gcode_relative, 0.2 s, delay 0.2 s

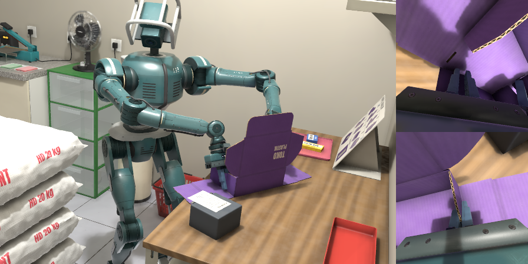R 607 31 861, 49 1 -87, 1 -100 0, 3. L 529 220 869, -9 -26 -96, 51 -84 18, 13. Base. Camera 1725 -811 1569, -79 50 -34, 51 86 8

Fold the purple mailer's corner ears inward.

T1 G91 G1 X0.0 Y0.0 Z0.0 A0.0 B0.0 C0.0 S0.0
T2 G91 G1 X8.5 Y20.8 Z9.5 A1.1 B-6.2 C-1.1 S13.3
